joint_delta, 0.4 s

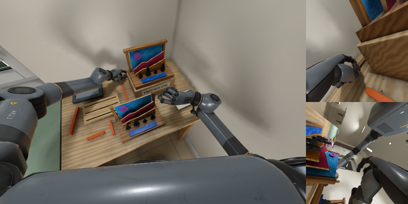R joints -11 33 -16 107 -47 59 12, 446 -81 217, 73 68 -8, -59 68 43, 30, tips 17 15 108, 27 78 109, 6 44 75, -13 40 67. L joints 61 45 -95 53 -28 7 129, 724 179 20, 14 -16 -98, -92 33 -19, 0, tips 35 -77 94, 30 -110 120, 6 -41 65, -13 -38 59. Torso joints 637. Base. Head -4 57. Camera 120 -5 638, 54 -4 -84, -8 -100 0

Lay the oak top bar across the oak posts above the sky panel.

R500500500500500500500501t500500500i500500499m500500500r500500499 L486487515483502503483500t500499499i500500500m500501500r500500500
